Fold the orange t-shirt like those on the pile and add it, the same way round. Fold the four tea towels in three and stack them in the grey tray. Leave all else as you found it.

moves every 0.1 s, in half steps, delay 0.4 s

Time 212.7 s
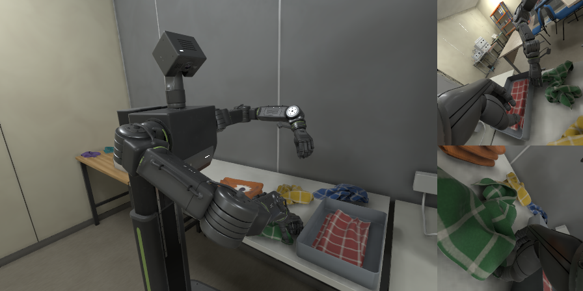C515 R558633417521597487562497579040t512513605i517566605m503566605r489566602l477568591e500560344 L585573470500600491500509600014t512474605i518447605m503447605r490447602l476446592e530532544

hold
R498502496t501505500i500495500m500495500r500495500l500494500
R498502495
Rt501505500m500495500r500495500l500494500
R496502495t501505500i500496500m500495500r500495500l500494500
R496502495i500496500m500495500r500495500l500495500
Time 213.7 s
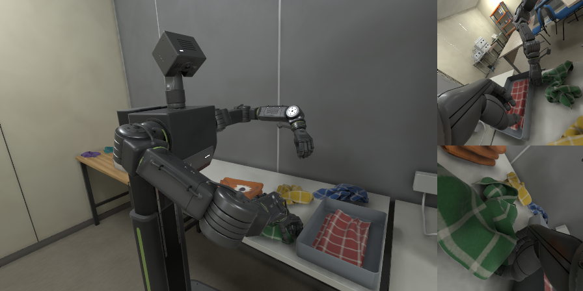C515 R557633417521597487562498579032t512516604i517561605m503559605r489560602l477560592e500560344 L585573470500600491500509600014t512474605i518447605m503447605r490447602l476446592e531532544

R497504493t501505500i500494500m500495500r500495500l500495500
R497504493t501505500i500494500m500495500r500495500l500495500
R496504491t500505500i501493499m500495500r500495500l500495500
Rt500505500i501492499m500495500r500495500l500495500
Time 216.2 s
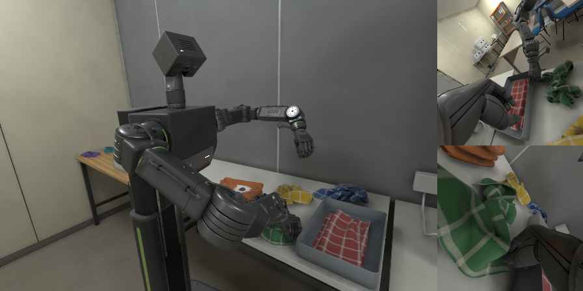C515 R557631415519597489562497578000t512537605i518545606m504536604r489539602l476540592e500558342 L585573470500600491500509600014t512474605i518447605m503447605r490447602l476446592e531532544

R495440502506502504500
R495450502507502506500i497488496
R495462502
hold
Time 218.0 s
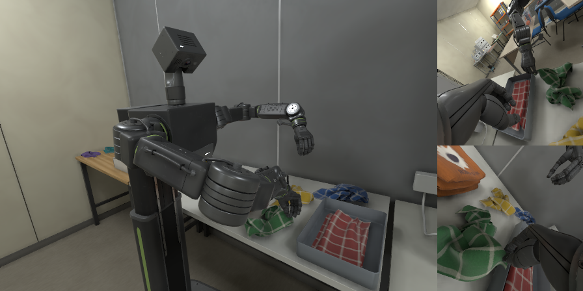C515 R555606416514599495564495577000t512536605i519545606m503536605r489539602l476540592e501540337 L585567470500600491500509600014t512474605i518447605m503447605r490447602l476446592e530526544

hold
hold
hold
hold
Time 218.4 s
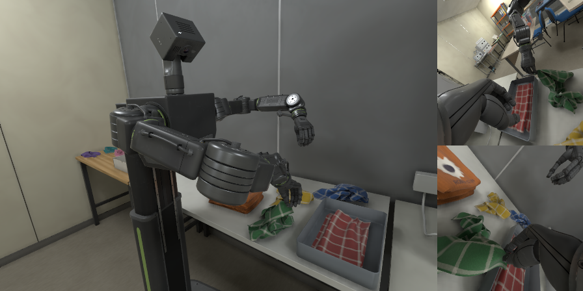C515 R555597416514599495564495577000t512536605i519545606m503536605r489539602l476540592e501531337 L585557470500600491501509600014t512474605i518447605m503447605r490447602l476446592e531518544

hold
hold
hold
hold
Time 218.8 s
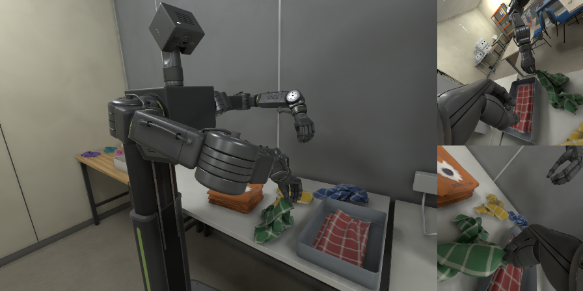C515 R555595416514599495564495577000t512536605i519545606m503536605r489539602l476540592e501529338 L585555470500600491500509600014t512474605i518447605m503447605r490447602l476446592e530515544

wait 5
Re503500501 Le502490499
hold
hold
Re503500501 Le504486498
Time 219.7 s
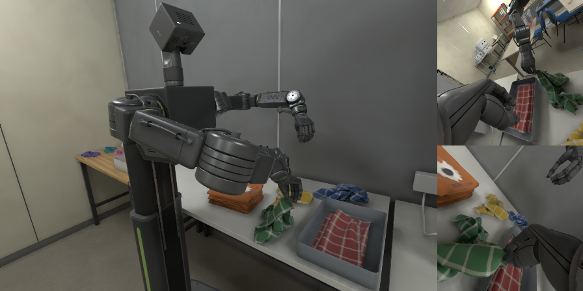C515 R555595416514599495564495577000t512536605i519545606m503536605r489539602l476540592e501529338 L585555470500600491500509600014t512474605i518447605m503447605r490447602l476446592e530515544

hold
hold
Re503500501 Le504486498
hold
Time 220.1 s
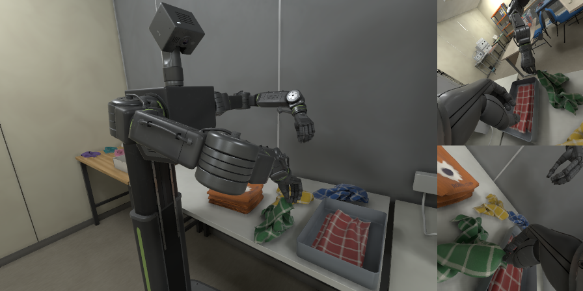C515 R555595416514599495564495577000t512536605i519545606m503536605r489539602l476540592e501529338 L585555470500600491500509600014t512474605i518447605m503447605r490447602l476446592e530514544

Re503500501 Le504482498
hold
Re503500501 Le503482497
hold
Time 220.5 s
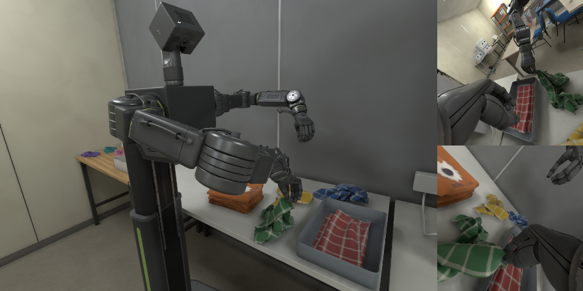C515 R555595416514599495564495577000t512536605i519545606m503536605r489539602l476540592e501529338 L585555470500600491500509600014t512474605i518447605m503447605r490447602l476446592e530512544

Re503500501 Le503476497
Lt500501500i500499500m500499500r500499500l501499500e504472494
R496488502502504499500 L499500498499492503500t500506500i500494500m500494500r500493500l501493500
R497472503503510501500 L503498497496480506500t500511500i500489500m500489500r500491500l500490500
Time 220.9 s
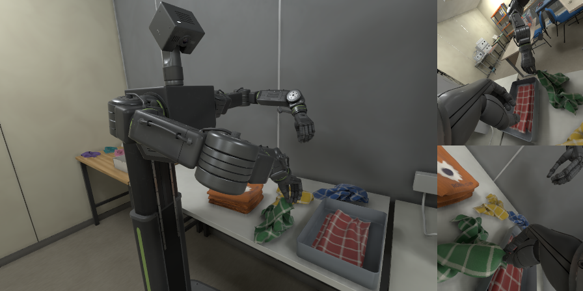C515 R555595416514599495564495577000t512536605i519545606m503536605r489539602l476540592e501529338 L585555470500600491500509600014t512474605i518447605m503447605r490447602l476446592e531509544

R497454508504516500500 L506498495495468509500r500491500l500491500
R497440512504518500500 L511498495493464510500
R495428513504520498500 L513498494493462510500
R496418515504520498500 L516498493493462510500l500499500
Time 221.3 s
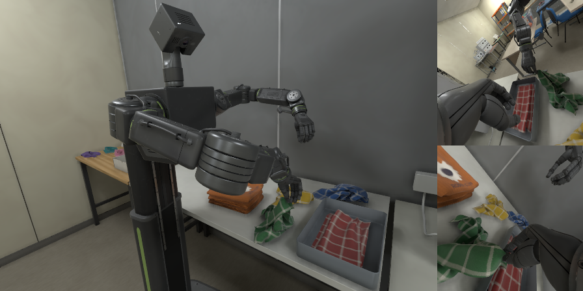C515 R555594416514599495565495576000t512536605i519545606m503536605r489539602l476540592e501529338 L585555470500600491498509600021t512477605i518444605m503444605r490443602l477442592e531506543

R497410517504520498500e511462504 L518498492493462510500
R495406518504520500500e515452509 L518498492493462510500
R495402518504520500500 L520498491493462510500
R495402518504520500500 L519498489492460508500
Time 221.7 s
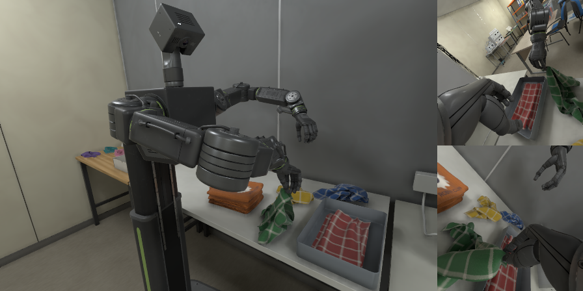C515 R555583419514599496573493568000t512536605i519545606m503536605r489539602l476540592e501526337 L588555469496599487476512596036t512485605i518436605m503436605r490436603l477435592e529502544

R496400515504520498500t502515494 L521498488492460508500
R495402513504518498500t502519492i497486495m501497498 L521498488493462510500
R496406511504518498500t503521491i497485494m501496498 L521498488493462510500
R497412508504518500500t503524489i498483493m501495497e508448514 L521500488493462510500e510496493
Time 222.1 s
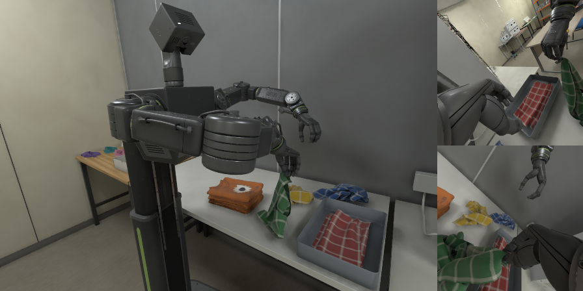C515 R555568421513599497580491559000t512536605i519545606m503536605r489539602l476540592e503519339 L592555468494598482455514588036t512485605i518436605m503436605r490436602l477434592e530502543

R497416503504520498500t505526487i500481492 L522500490492462508500
R496420502504520498500t505529484i501479491m501494496e502440510 L520498491492462508500
R497422497501520497500m501494496e499428512 L517498490493462510500
R498422496500520496500e494412516 L516496491493462510500
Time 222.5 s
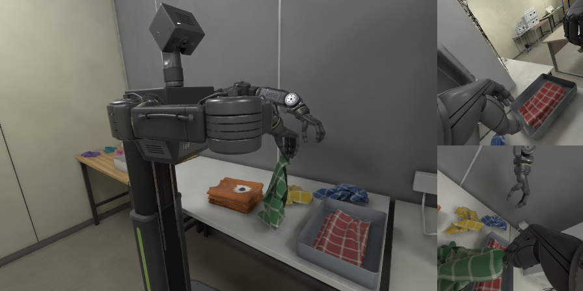C515 R555553424514599497586490550000t511537604i515546606m504536605r489539602l476540592e505511341 L596555466493597477437514576036t512485605i518436605m503436605r490436602l477434592e530501543

R502422495500520496500e488406516 L514498492493460510500
R504422494502520495500t503521490i499484493m500497498e482406519 L512498492493460510500
R506422493502520495500t502514494i500488495m500499499e478408519 L510498493493460510500
R505424491502520495500e475410522 L508498492492462508500
